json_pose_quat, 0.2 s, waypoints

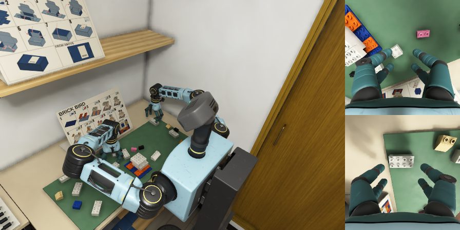R 587 -393 70, 0 0 -100, -100 3 0, 72, tips 18 -44 131, 19 44 131, -19 44 131, -19 -44 131. L 478 61 89, 0 0 -100, 51 86 0, 41, tips 18 28 131, 19 -28 131, -19 -28 131, -19 28 131. Base. Camera -180 583 1027, 43 -68 -59, -78 -61 14
{"right": {"position": [0.587, -0.393, 0.070], "rotation": [0.003, 0.698, -0.717, 0.000], "gripper": 0.072, "thumb": [0.018, -0.044, 0.131], "index": [0.019, 0.044, 0.131], "middle": [-0.019, 0.044, 0.131], "ring": [-0.019, -0.044, 0.131]}, "left": {"position": [0.478, 0.061, 0.089], "rotation": [0.001, -0.265, -0.964, 0.000], "gripper": 0.041, "thumb": [0.018, 0.028, 0.131], "index": [0.019, -0.028, 0.131], "middle": [-0.019, -0.028, 0.131], "ring": [-0.019, 0.028, 0.131]}, "base": [0.000, 0.000, 0.000]}

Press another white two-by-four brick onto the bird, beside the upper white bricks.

{"right": {"position": [0.587, -0.394, 0.070], "rotation": [0.002, 0.697, -0.717, 0.000], "thumb": [0.018, -0.043, 0.131], "ring": [-0.019, -0.043, 0.131]}, "left": {"position": [0.478, 0.060, 0.089], "thumb": [0.018, 0.029, 0.131], "index": [0.019, -0.029, 0.131]}, "base": [0.000, 0.001, 0.001]}
